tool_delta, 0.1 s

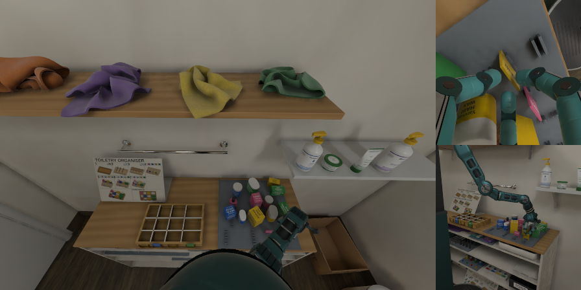R 362 876 259, -11 99 -4, -87 -12 -48, 20, tips 0 -18 153, 16 9 152, -16 9 152. Base. Head 8 44. Camera 943, 0 69 72, 100 0 0

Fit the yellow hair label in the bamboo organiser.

R500499513500500500500t500500500i500500500m499500500
